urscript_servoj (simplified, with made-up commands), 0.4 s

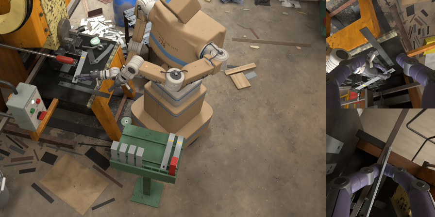R joints 18 3 -35 74 69 -11 -14, 530 -355 53, 79 -61 -8, 31 28 91, 0, tips 0 -6 145, 0 7 145. L joints 99 -4 -82 66 -71 2 -14, 461 -65 176, 14 -45 -88, 99 11 10, 46, tips 0 32 146, 0 -31 146. Torso joints 321. Base. Camera 1111 885 1655, -42 -37 -83, -71 70 5
right: servoj([0.3093, 0.0482, -0.6036, 1.2866, 1.2080, -0.1923, -0.2357])
right: rq_move(255)
right: set_thumb([0.000, -0.006, 0.145])
right: set_index([0.000, 0.007, 0.145])
left: servoj([1.7323, -0.0630, -1.4361, 1.1601, -1.2404, 0.0292, -0.2473])
left: rq_move(162)
left: set_thumb([0.000, 0.032, 0.146])
left: set_index([0.000, -0.031, 0.146])
set_torso([0.321])
set_base([0.000, 0.000, 0.0000])

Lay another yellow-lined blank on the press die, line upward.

right: servoj([0.3231, 0.0157, -0.5412, 1.2613, 1.2310, -0.1813, -0.1383])
right: set_thumb([0.000, 0.020, 0.128])
right: set_index([0.000, -0.030, 0.118])
left: servoj([1.7319, -0.0629, -1.4348, 1.1605, -1.2413, 0.0281, -0.2459])
left: set_index([0.000, -0.030, 0.147])
